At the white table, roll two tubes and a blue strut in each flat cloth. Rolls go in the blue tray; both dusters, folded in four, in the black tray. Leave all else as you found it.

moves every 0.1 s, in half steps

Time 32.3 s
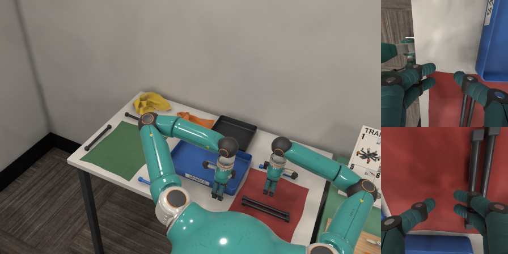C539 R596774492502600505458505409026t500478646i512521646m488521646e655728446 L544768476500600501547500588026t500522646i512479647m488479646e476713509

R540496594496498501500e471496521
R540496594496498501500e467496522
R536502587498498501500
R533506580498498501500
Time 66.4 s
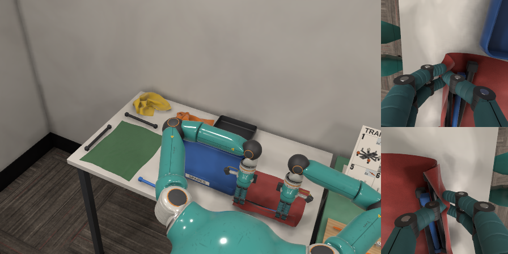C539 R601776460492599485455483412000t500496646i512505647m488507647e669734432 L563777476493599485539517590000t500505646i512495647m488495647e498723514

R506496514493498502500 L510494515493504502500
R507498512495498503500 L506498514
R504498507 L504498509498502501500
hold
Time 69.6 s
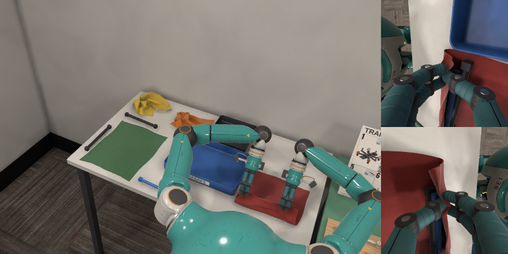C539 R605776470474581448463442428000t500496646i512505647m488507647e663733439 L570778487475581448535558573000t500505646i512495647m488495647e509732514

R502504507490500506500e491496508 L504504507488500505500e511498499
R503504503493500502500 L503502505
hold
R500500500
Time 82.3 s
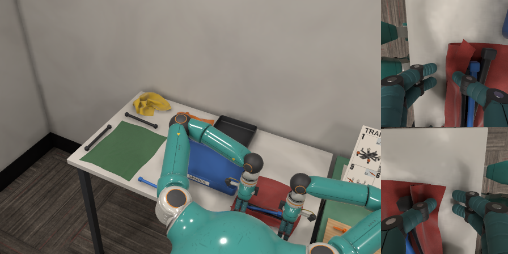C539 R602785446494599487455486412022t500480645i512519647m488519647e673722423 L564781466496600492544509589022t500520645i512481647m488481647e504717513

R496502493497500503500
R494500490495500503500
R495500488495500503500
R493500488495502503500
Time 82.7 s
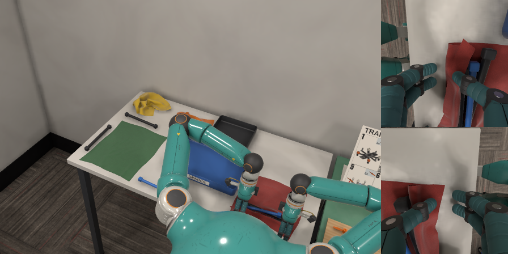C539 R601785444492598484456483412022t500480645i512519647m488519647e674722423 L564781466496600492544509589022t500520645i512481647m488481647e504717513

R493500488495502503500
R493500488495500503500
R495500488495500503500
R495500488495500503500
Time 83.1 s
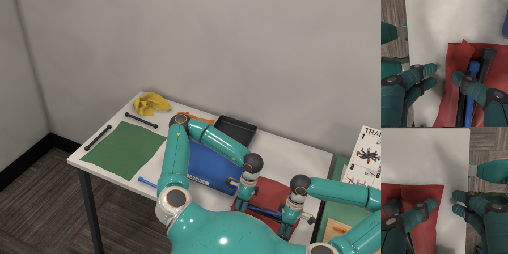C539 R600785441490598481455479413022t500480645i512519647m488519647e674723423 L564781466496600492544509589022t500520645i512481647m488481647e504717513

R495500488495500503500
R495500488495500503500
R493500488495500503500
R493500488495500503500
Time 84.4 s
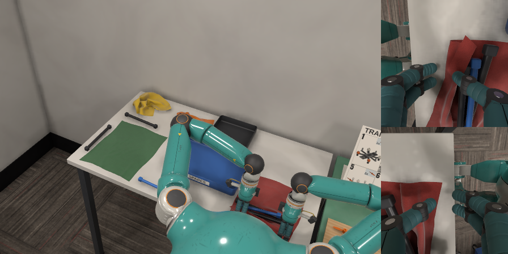C539 R598778439490598481456479413022t500479646i512519647m488519647e673719423 L565781464496600492543509590022t500520645i512481647m488481647e506717513

R520458555514500494500t500501500 L509500482
R525466574513500491500t500497500i500504500m500504500e491480508 L512500480
R525478582512500493500t500491500i500509500m500509500e485484515 L512500480
R522490583512500493500 L512500480498500501500
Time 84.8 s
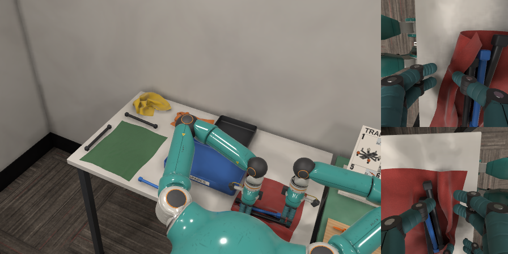C539 R603771454495599491455490411028t500477646i512522647m488522647e672715424 L567781460496600492543509590022t500520645i512481647m488481647e511716512

R522498585510500494500 L510502480
R518502588507500496500 L512502480
R517508588505500497500 L511502482498500499500
R515510587505500497500 L511502482
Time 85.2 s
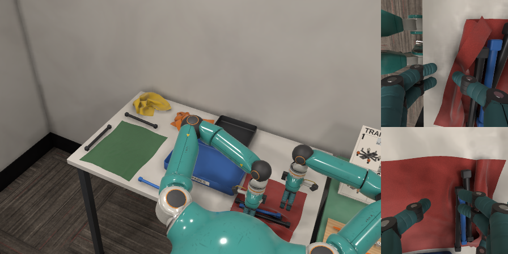C539 R607771473498600496455495411039t500471646i512528647m488527647e668717430 L569781456495599490543511590022t500520645i512481647m488481647e516717511

R510514582507500498500e476508533 L511504484498500501500
R506518574507500498500e474506532 L512504487
R501528561505500497500 L511506491
R496540549 L510510493e511500499
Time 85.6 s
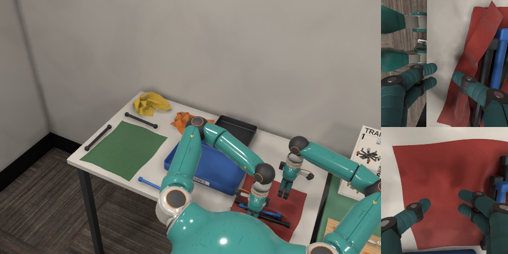C539 R609775489500600499455499411040t500471646i512528647m488528647e663720437 L572782453495599489543512589022t500520645i512481647m488481647e520718510

R495546534 L508512494e509498498
R495544519 L505512495
R496526507
R499508502 L502502501
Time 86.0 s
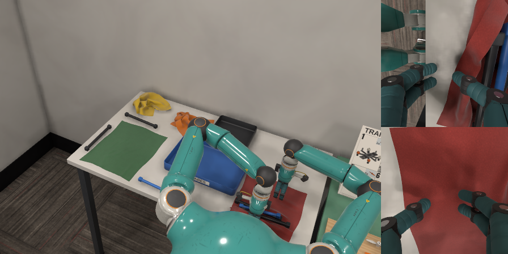C539 R608783494500600499454499411040t500471646i512528647m488528647e660724441 L573784452495599489543512589022t500520645i512481647m488481647e522718510

hold
hold
R500500500
R500504500 L500504500
R500510500 L500508500
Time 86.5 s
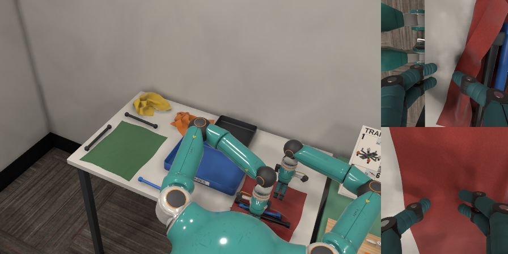C539 R608784494500600500454500411040t500471646i512528647m488528647e660724441 L573785452495599489543512589022t500520645i512481647m488481647e522718510

R500512500 L500512500
R500512500 L498512499
R498512499 L498512499
R498510499 L500510500
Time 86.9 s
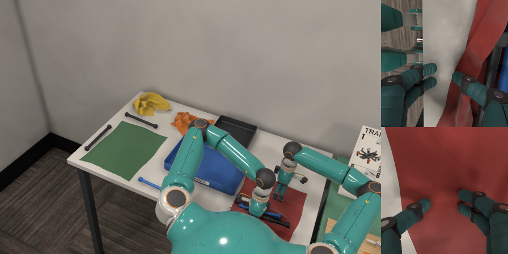C539 R608786494500600500454500411039t500471645i512528647m488527647e660726441 L573787452495599489543512589021t500519645i512481647m488481647e522719510

R500510500m500501500 L500508500t500501501
hold
R500506500i500501500 L500504500
hold
Rm500502500 Lt500503502
R500504500 L499502498
Lt500504502
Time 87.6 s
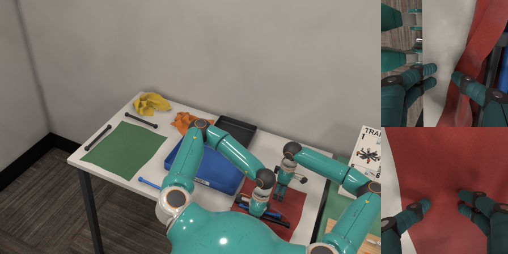C539 R608786494500600500454500411040t500471645i512528646m488528646e660726441 L573787452495599490543512590021t500519645i512481647m488481647e522719510

L500504500
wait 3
R502506501 Lt500504501
R505504504
R509504507i500501501
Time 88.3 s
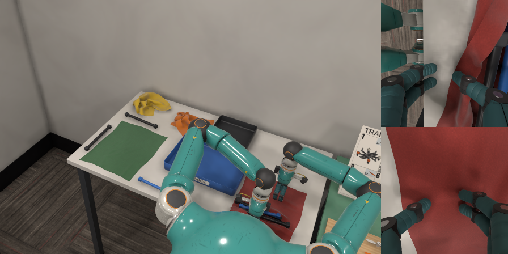C539 R608786494500600500454500411040t500471645i512528646m488529646e660726441 L573787452495599489543512590021t500520645i512481647m488481647e522719510

R510504509m500500501
R508504509t500499501
R508504509m500499500
R508504509t500499500
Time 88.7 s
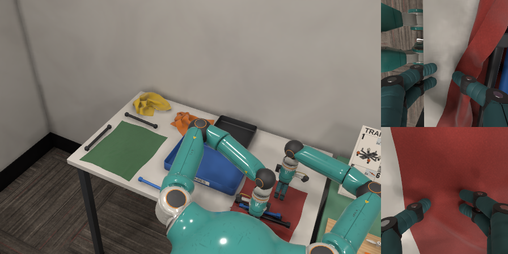C539 R610786496500600500454499411041t500471646i512529647m488529647e660726441 L573787452495599489543512590021t500520645i512481647m488481647e522719510

R508504509t500499500i500499500 Lt500504501
R508504509
R510504509i500498500
R510504509
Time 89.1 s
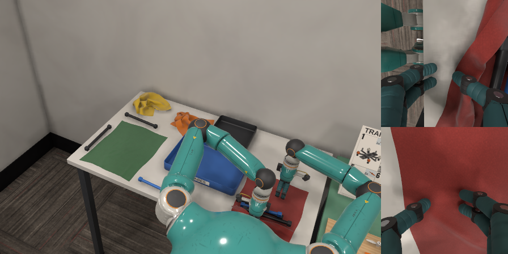C539 R611786498500600500454499411041t500471646i512529647m488528647e660726441 L573787452495599489543512589022t500520645i512481647m488481647e522719510

R508504509
R508504509
R508504509
R508504509i500498499
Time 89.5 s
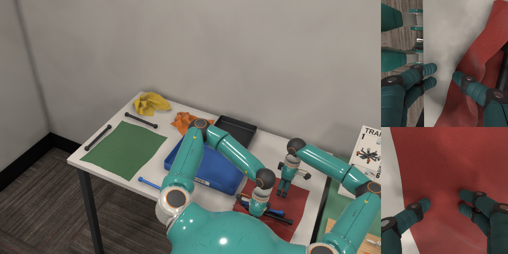C539 R613786499500600500454499411040t500471646i512529647m488528647e660726441 L573787452495599489543512589022t500520645i512481647m488481647e522719510

R508504509
R508504509t500499500
R510504509
R510504509i500501500
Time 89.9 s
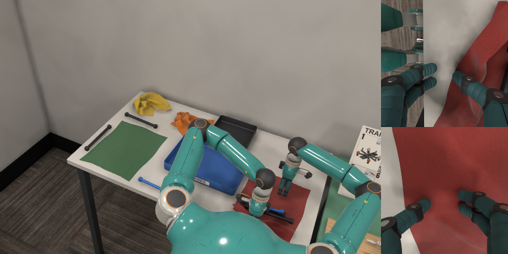C539 R614786501500600500454500411039t500471645i512527646m488528647e660727442 L573787452495599489543512589022t500520645i512481647m488481647e522719510

R508504509 Lt500504502
R508504509
R508504509m500499500
R508504509t500498500
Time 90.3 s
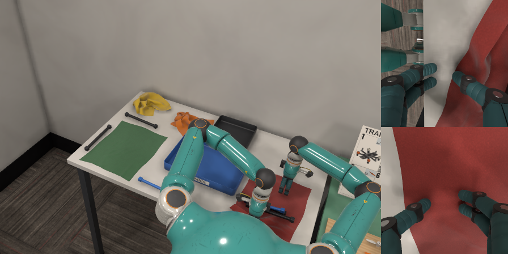C539 R616786502500600500454500411040t500471645i512528646m488528647e659727442 L573787452495599489543512589022t500520646i512481647m488481647e522719510

R508504509
R510504507
R510504507 Lt500504501
R510504509
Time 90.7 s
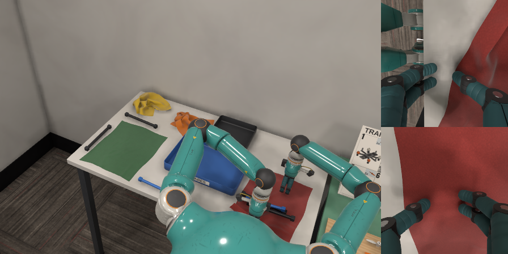C539 R617786504500600500454500411040t500471645i512528646m488528646e659727442 L573787452495599489543512590022t500520646i512481647m488481647e522719510

R508504509
R507504506
R505504504t500499501
hold
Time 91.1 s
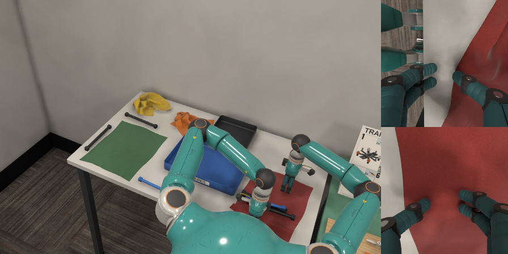C539 R618786505500600500455500411040t500471645i512528646m488528646e659727443 L573787452495599489543512590022t500520646i512481647m488481647e522719510

Lt500504501
hold
R502504501 L499492502
L499476502498500501500
L494470507t500501500
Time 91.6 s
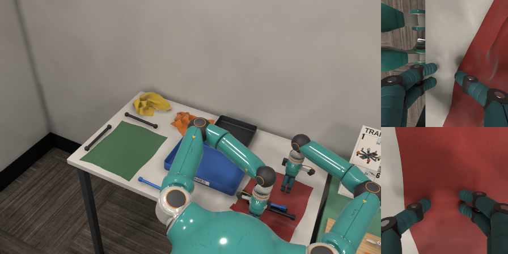C539 R618786505500600500455500411040t500471645i512528646m488528646e659727443 L573783452495599489543513589025t500524647i512481647m488481647e521718510

L485474516t500497499
Rt500498500 L474480532
L461486549
L455494556
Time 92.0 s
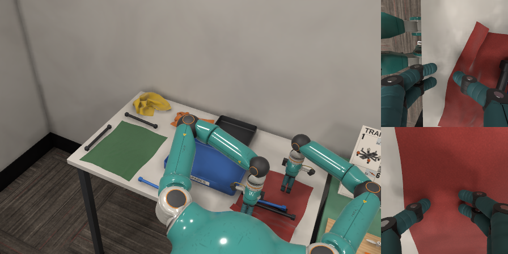C539 R618786505500600500455500411040t500471645i512528646m488528646e659727442 L566780460495599488543513589023t500521646i512481647m488481647e511716512

Rt500498501m500499501 L458498553t500499500
L471500537
L487500517
hold
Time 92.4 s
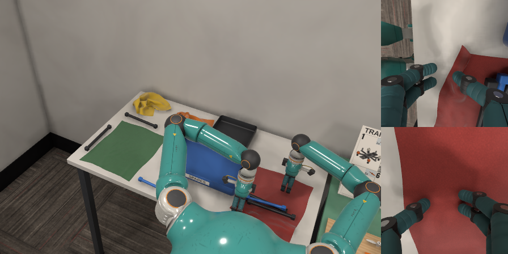C539 R618786505500600500454500411040t500470646i512528646m488527647e659727442 L561779467495599488543513589022t500520646i512481647m488481647e500717513

hold
Rt500499500
hold
L500504500
Rm500500499 L499512498
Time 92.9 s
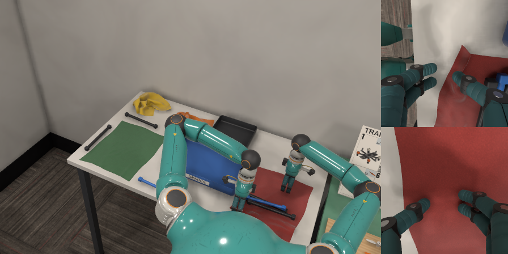C539 R618786505500600500454500411040t500470646i512528646m488527647e659727443 L561780467495599488543513589022t500520646i512481647m488481647e501717513

L497516497500502500500
L495516496
Rt500499500 L495516495
L495518495502500501500
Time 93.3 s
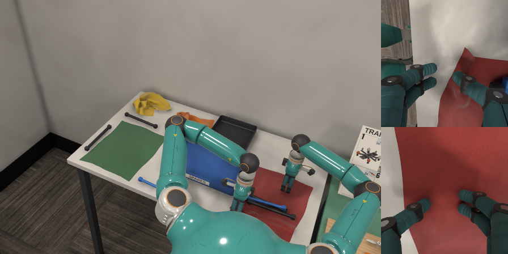C539 R618786505500600500454500411040t500471645i512528646m488527646e659727443 L560783466495599488544513589022t500520646i512481647m488481647e501719514

L497514497
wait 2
Ri500500501m500501501
hold
L502502501
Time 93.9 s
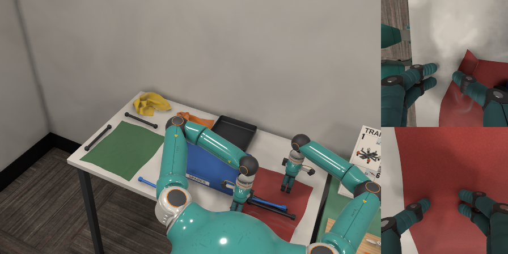C539 R618786505500600500454500411040t500471645i512528646m488527646e659727443 L560785465494599489544512589022t500520646i512481647m488481647e501720514

L502506501
L500510500
L498512499
Rm500502500 L500510500
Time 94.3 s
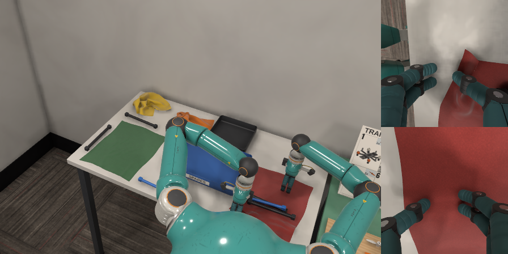C539 R618786505500600500454500411040t500471645i512528647m488527647e659727443 L560786465495599489544512589021t500520645i512481647m488481647e501721514

L500506500
Ri500501500
hold
L500502500
Lt500502501
Rt500500501
hold
hold
Rm500500501 L500502500
Rt500499500m500499500
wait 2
L498502499t500502500
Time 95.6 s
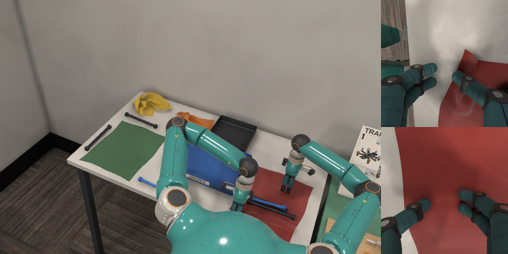C539 R618786505500600500454500411040t500471646i512528647m488528647e659727442 L560786465494599489544512589021t500520645i512481647m488481647e502721514

L495502495
L494502492
L494502490
L494500490
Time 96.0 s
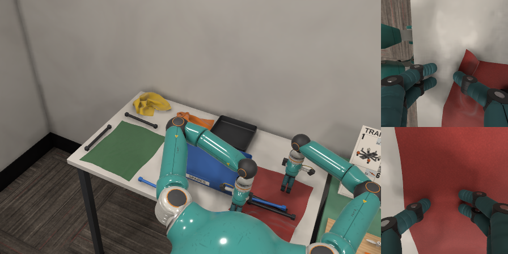C539 R618786505500600500454500411040t500471646i512528647m488528647e659727443 L559786464495599490544512589023t500521645i512481647m488481647e502721514

Rt500499500 L494500490t500500501
Ri500499500 L494502492
Ri500499500 L494502492
Ri500500501 L494502490
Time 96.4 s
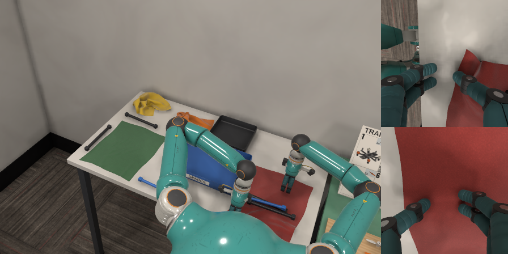C539 R618786505500600500454500411040t500471645i512528647m488528647e659727443 L558786462495599490544512589022t500521646i512481647m488481647e502721514

Ri500501500 L494502490
L494500490
L494500492t500499500
L496502493
